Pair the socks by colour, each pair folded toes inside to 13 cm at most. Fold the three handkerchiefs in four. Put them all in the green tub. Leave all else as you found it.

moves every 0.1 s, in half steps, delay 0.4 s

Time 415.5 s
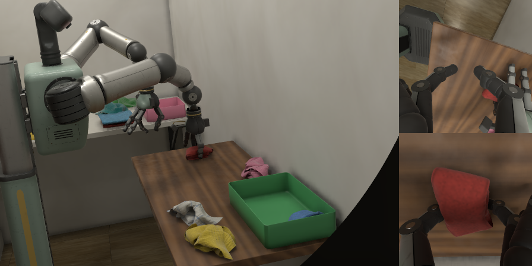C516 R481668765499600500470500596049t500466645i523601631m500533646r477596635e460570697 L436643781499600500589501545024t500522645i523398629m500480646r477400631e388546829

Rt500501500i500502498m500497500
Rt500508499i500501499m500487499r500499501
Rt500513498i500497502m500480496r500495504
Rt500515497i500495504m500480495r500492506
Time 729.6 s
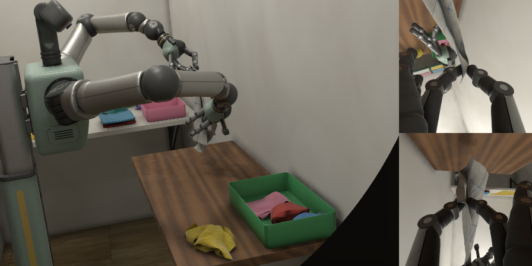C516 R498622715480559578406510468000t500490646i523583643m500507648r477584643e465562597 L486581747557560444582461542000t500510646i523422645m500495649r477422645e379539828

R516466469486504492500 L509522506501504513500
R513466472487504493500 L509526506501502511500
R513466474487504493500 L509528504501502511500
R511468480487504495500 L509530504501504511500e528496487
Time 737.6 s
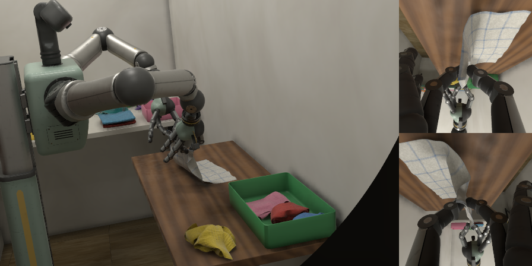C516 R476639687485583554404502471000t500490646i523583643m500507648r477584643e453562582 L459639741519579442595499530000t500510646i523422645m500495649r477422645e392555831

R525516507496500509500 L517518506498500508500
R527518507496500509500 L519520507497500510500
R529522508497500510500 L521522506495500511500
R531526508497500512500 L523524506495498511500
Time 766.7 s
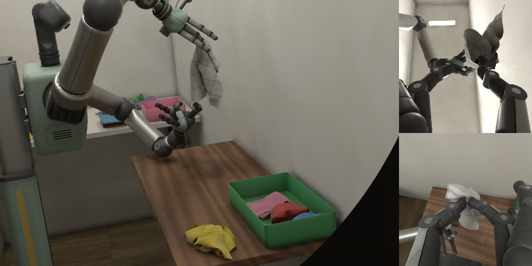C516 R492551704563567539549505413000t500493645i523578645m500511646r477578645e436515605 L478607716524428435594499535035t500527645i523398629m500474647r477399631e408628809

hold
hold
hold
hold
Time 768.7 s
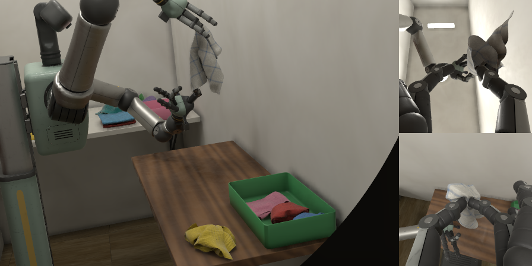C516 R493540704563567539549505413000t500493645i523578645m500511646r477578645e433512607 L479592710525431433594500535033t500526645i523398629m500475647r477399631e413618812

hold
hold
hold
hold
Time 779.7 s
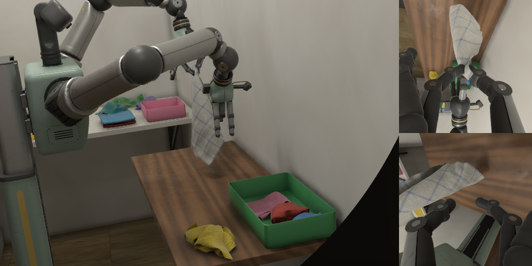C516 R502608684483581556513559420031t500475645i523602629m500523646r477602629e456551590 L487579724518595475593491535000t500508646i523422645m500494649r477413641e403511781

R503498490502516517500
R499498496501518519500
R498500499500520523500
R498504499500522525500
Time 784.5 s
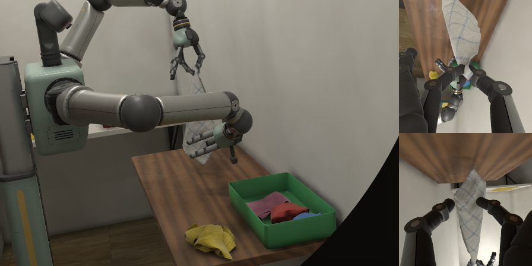C516 R502634679474553581405500470033t500474645i523602629m500524646r477602629e454578580 L487579724518595475593491535000t500508646i523422645m500494649r477413641e403511781

hold
hold
hold
hold
hold
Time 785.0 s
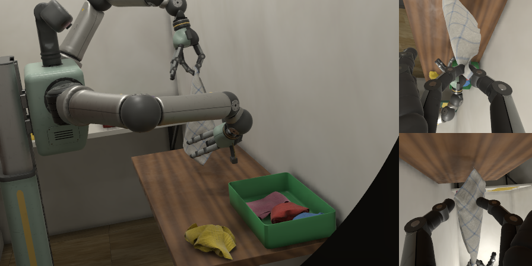C516 R502634679474553581405500470033t500474645i523602629m500524646r477602629e454578580 L487579724518595475593491535000t500508646i523422645m500494649r477413641e403511781

hold
hold
hold
hold
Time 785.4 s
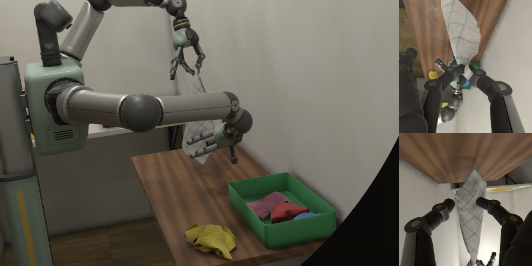C516 R502634679474553581405500470033t500474645i523602629m500524646r477602629e454578580 L487579724518595475593491535000t500508646i523422645m500494649r477413641e403511781

hold
hold
hold
hold
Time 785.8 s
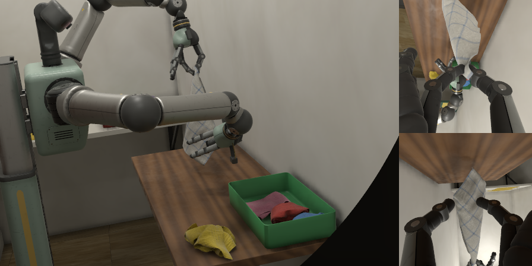C516 R502634679474553581405500470033t500474645i523602629m500524646r477602629e454578580 L487579724518595475593491535000t500508646i523422645m500494649r477413641e403511781

L496498501501504498500
L496498501502506499500
L498498501503508497500
L498498501503510497500
L498498501503512497500
L498498501503516495500
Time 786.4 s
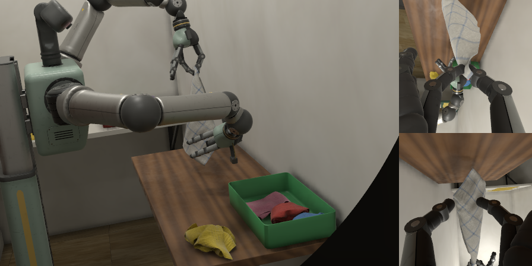C516 R502634680474553581405500470033t500474645i523602629m500524646r477602629e454578580 L487579724518595476594490533000t500508646i523422645m500494649r477413641e403511781

L498498501505518495500
L496498501505518495500
L496498499506518493500
L498498501506520493500
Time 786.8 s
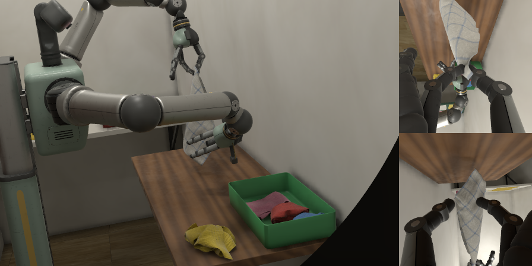C516 R502634679474553581405500470033t500474645i523602629m500524646r477602629e454578580 L488579724519595476596487524000t500508646i523422645m500494649r477413641e402511780

L498498501506522493500
L498498501506524493500e495490486
L498498501508526494500
L498498501508526492500
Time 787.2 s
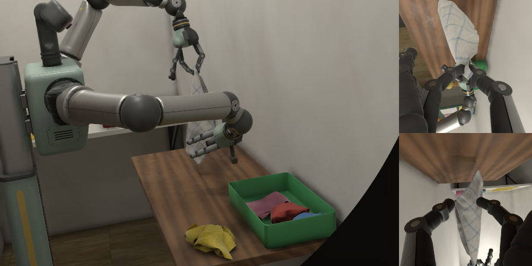C516 R502634679474553581405500470033t500474645i523602629m500524646r477602629e454578580 L488579724520595478598482509000t500508646i523422645m500494649r477413641e401509779

L498498501506524491500
L498498501506526491500e503502497
L498498501508526492500
L498498501508528492500e505502495
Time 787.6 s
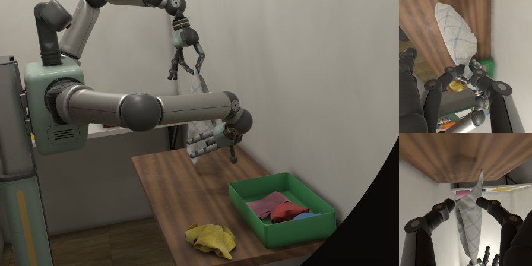C516 R502634679474553581405500470033t500474645i523602629m500524646r477602629e454578580 L488579724521596479597477490000t500508646i523422645m500493649r477413641e400507776

L498498499508528492500
L498498501508528492500e506502500
L498498501508526492500
L496498501506526493500
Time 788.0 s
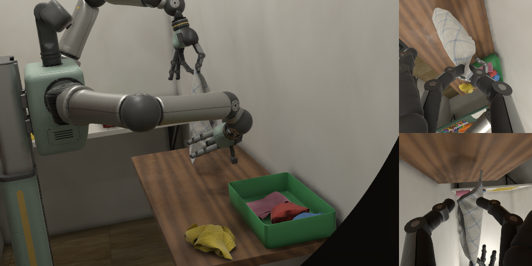C516 R502634680474553581405500470033t500474645i523602629m500524646r477602629e454578580 L488578724522596480591472469000t500508646i523422645m500493649r477413641e399507776

L496498501508526494500e502502499
L498498501508528492500
L499498502506526491500e507506504
L498498501506524491500
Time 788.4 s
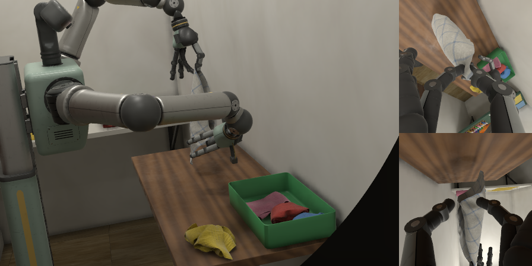C516 R502634679474553581405500470033t500474645i523602629m500524646r477602629e454578580 L488578724524595481580470448000t500508646i523422645m500493649r477413641e399507776

L498498501508524494500
L498498501508524494500
L498498501506522493500e505504503
L498498501506522493500e510508511
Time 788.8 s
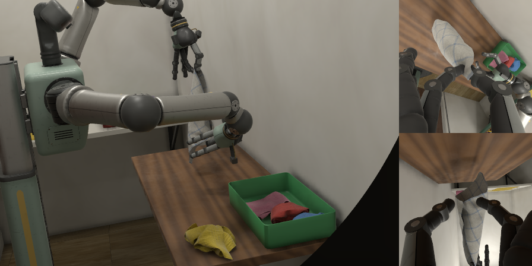C516 R502634679474553581405500470033t500474645i523602629m500524646r477602629e454578580 L488578724526595482568469433000t500508646i523422645m500493649r477413641e399507777

L498498501506520493500
L498498501505518495500
L496498501505516495500
L496498501503516495500
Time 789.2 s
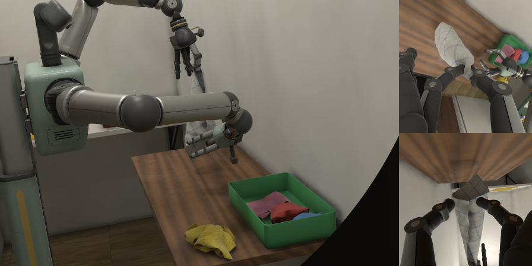C516 R502634679474553581405500470033t500474645i523602629m500524646r477602629e454578580 L489578724527595482552470420000t500508646i523422645m500493649r477413641e399507777

L496498501503514497500
L497498503503512497500
L498498501503510497500e507506504
hold
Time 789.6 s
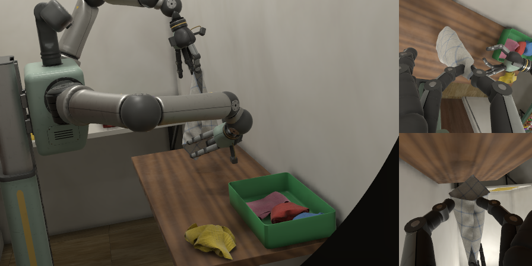C516 R502634679474553581405500470033t500474645i523602629m500524646r477602629e454578580 L489578724528594482542471414000t500508646i523422645m500493649r477413641e398507777

L498498501501504498500e511508505
Le510506503
hold
hold
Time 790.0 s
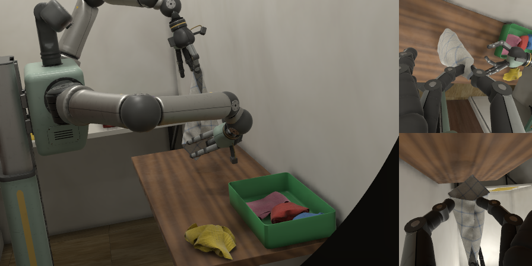C516 R502634679474553581405500470033t500474645i523602629m500524646r477602629e454578580 L489578724528594482535472411000t500508646i523422645m500493649r477413641e398507778

hold
hold
hold
hold
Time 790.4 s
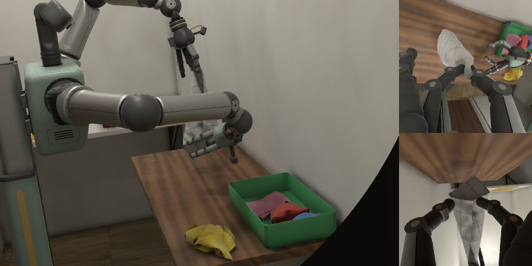C516 R502634679474553581405500470033t500474645i523602629m500524646r477602629e454578580 L489578724529594481534472410000t500508646i523422645m500493649r477413641e399508779

R497496503502500501500
R497492505 L497496503500498500500
R497488510504502501500 L497494505500496500500
R496486514506502502500 L494492507498494499500
R494484515508502502500 L494490507498494499500
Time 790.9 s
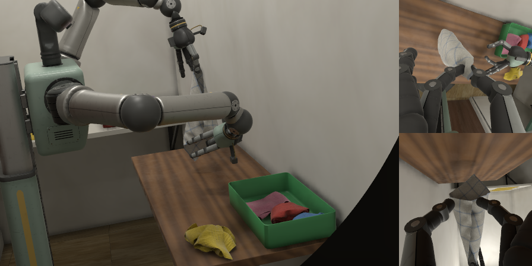C516 R502634680474552581405500470033t500474645i523602629m500524646r477602629e454578580 L489578724529594481534472410000t500508646i523422645m500493649r477413641e399508779

R494478517510502503500t500501500 L494488509498494499500
R495478519510502503500 L494486509498492499500
R494478521512502503500m500499500 L494486509498490499500
R494476523512504503500 L496484509498490499500
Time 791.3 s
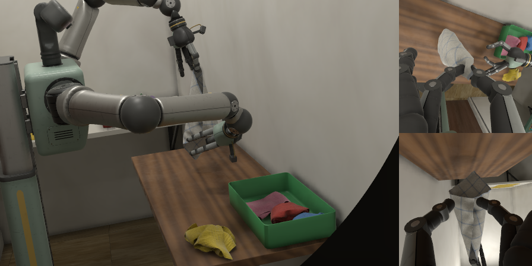C516 R502631682475549584404500471033t500474645i523602629m500524646r477602629e453579579 L488577725529594482537471412000t500508646i523422645m500493649r477413641e398507779

R494476523514504504500t500501500 L495482511499488498500
R493474525516504502500m500499500 L493482511499488498500
R493476527515504504500t500501500m500499500 L491482512498488499500
R493476527515504504500t500503499i500499501m500496499r500499501 L493482513498488499500
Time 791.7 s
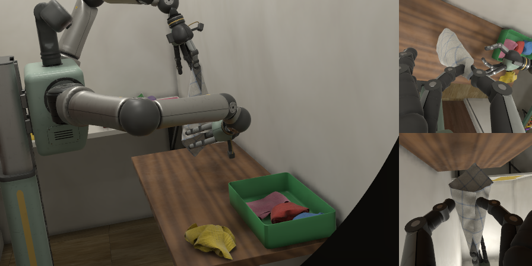C516 R501627686475542588404500473032t500475645i523602629m500524646r477602629e453581579 L488574727531593482543470415000t500508646i523422645m500493649r477413641e396507780

R491478527515504504500t500501500i500501500m500499500r500501500 L495480513498486499500
R491482527515504504500t500503499i500499500m500497499r500499501 L493480513496486499500
R491484527515504504500t500500501i500500499m500501500r500499500 L493480511496486499500
R491486527516504502500t500499500i500501499r500500499 L493480513498486499500
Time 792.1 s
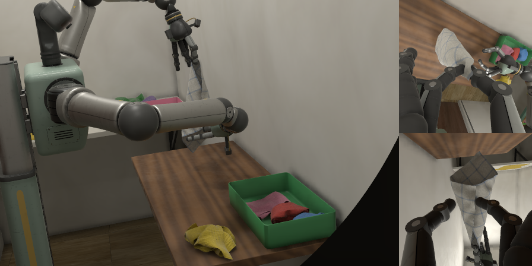C516 R501621692477531592403500476029t500476645i523602629m500522646r477602629e452584578 L487570729533593484550468419000t500508646i523422645m500493649r477413641e394506781

R491486527518504503500t500499500i500503497r500502498 L493480513498486499500
R491488527518504503500m500500501r500504496 L493480513498488499500
R492488525516506502500i500504497 L493480513498488499500e501500504
R492488525516506502500r500504496 L493482513496486499500e504504507
